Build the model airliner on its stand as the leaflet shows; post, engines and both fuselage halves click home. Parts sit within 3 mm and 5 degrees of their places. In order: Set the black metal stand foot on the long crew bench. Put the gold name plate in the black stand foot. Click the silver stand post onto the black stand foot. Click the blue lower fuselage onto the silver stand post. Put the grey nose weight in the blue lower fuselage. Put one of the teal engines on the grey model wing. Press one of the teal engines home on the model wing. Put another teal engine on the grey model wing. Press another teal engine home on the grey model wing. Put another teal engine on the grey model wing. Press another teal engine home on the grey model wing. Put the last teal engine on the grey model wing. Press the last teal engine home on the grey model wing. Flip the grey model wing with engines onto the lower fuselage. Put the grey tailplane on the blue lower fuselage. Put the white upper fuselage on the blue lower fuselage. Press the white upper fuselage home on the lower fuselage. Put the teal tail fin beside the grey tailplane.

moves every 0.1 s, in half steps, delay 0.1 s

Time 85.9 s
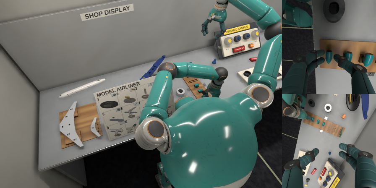C553 R595642461500600499430501571052t500465646i512534646m488534647e650615422 L600723404501600495466505594020t500520645i512482647m488482647e528648395

Lt500495500i500506500m500506500
Lt500495500i500506500m500506500
Lt500497499i500503499m500503499
Lt500491496i500507497m500507497
Lt500485493i500511494m500511494
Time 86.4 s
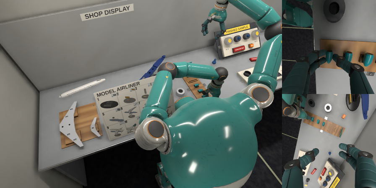C553 R595642461500600499430501571052t500465646i512534646m488534647e650615422 L600723404501600495466505594013t500517646i512486648m488486648e528648395

Lt500484492i500513494m500512494
L500498500t500484493i500514495m500513495
L498484499i500513495
L498468499
L500470500
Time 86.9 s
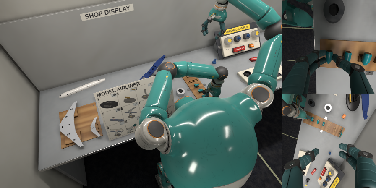C553 R595642461500600499429501571052t500465646i512534646m488534646e650615422 L599721404501600495466505594011t500515645i512486647m488487647e527647395

L502480501
R500500500 L500490500
L500494500
L500498500
hold
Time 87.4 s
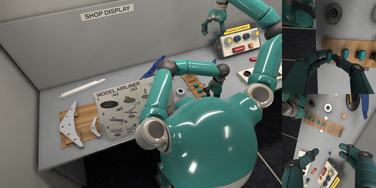C553 R595642461500600499430501571052t500465646i512534646m488534646e650615422 L600717404501600495466505594011t500515645i512486647m488487647e527644395

hold
L484486500
L465470501
L446452503
L433440502
L424430502
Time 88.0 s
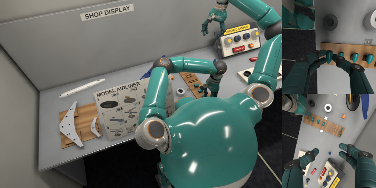C553 R595642461500600499429501571052t500465646i512534646m488534647e650615422 L593711404502600495466505594011t500515645i512486647m488487647e519640396

L419426502
L417426502499500502500
L417426502
L419426502
L418424503
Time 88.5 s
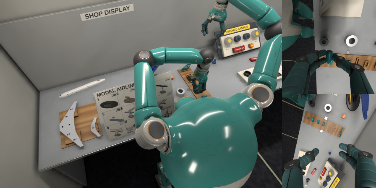C553 R595642461500600499429501571052t500465646i512534646m488534646e650615422 L571691404502600495466505594011t500515645i512486647m488487647e497629395

L417424502
L418428501
L416430500
L415430501
L410434501
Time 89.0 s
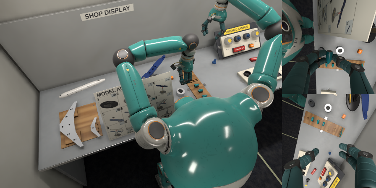C553 R595642461500600499429501571052t500465646i512534646m488534646e650615422 L549671404502600495466505594011t500515645i512486647m488487647e477620386

L408440502
L402450501
L397458501
L394470502e438482434
L392480502500498500500e440484431
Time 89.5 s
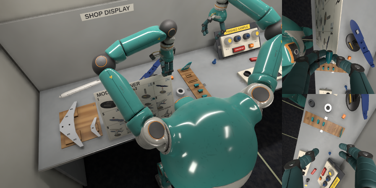C553 R595642461500600499430501571052t500465646i512534646m488534647e650615422 L523656404502600495466505594011t500515645i512486647m488487647e459616373

L390488501
L389502503499498502500
L389506503
L390514501
L391522500500498500500
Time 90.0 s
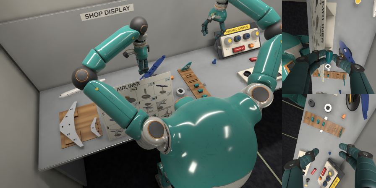C553 R595642461500600499429501571052t500465646i512534646m488534646e650615422 L493654405502600495465506593011t500515645i512486647m488487647e443618357

L391528500
L394532499
L395536495e473520449
L396540494502498501500e478514449
L397540492
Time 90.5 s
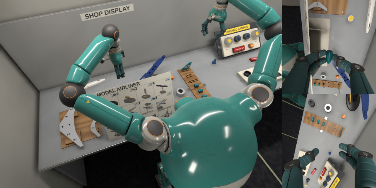C553 R595642461500600499430501571052t500465646i512534646m488534647e650615422 L464662404502600495464506593011t500515645i512486647m488487647e433625342

L398544487
L399544488
L400546487
L399546484
L399546484
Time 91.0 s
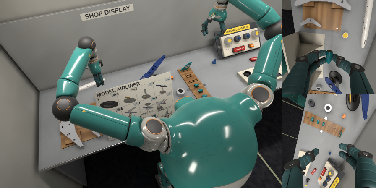C553 R595642461500600499430501571052t500465646i512534646m488534647e650615422 L436674401503600495463505593011t500515645i512486647m488487647e429630331

L401548485
L404550484499498502500
L405552482
L405554482
L407556483
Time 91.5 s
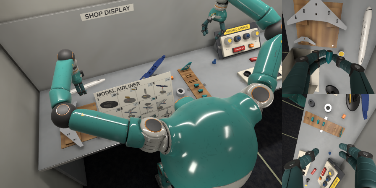C553 R595642461500600499429501571052t500465646i512534646m488534646e650615422 L410687397502600495462506592011t500515645i512486647m488487647e427635328

L409562482
L416566484500498500500
L428566486
L440566488
L459558491
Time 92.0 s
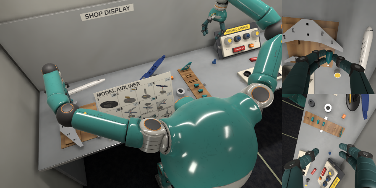C553 R595642461500600499430501571052t500465646i512534646m488534647e650615422 L386703392503600495462506592011t500515645i512486647m488487647e427644334

L475550496
L489538499
L498526499
L500512500
hold
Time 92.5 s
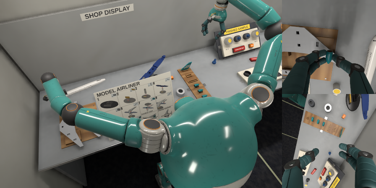C553 R595642461500600499430501571052t500465646i512534646m488534646e650615422 L380715391502600495462506592011t500515645i512486647m488487647e428650338

hold
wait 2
L501502503
L503506504
L503510504
L504512502499502502500
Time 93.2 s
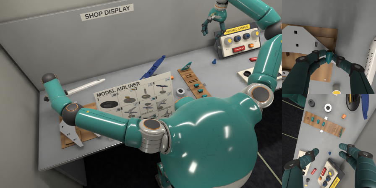C553 R595642461500600499430501571052t500465646i512534646m488534646e650615422 L380717391502600495461506592011t500515645i512486647m488487647e428651339

L504512502
L501510503
L501510503
L502510501
L500510500
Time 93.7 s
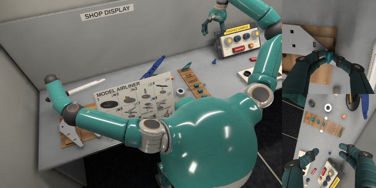C553 R595642461500600499429501571052t500465646i512534646m488534646e650615422 L381720392501600494462506592011t500515645i512486647m488487647e428652339

L500510500
L500510500
L500500500
hold
hold
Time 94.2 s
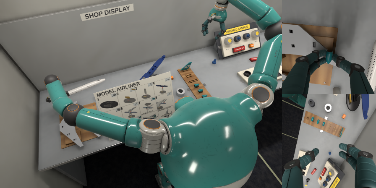C553 R595642461500600499430501571052t500465646i512534646m488534647e650615422 L381720392501600495462506592011t500515645i512486647m488487647e428652339

hold
hold
hold
L501502498t500491497i500508497m500508497
Lt500499500i500501500m500501500
Lt500501500i500499500m500499500
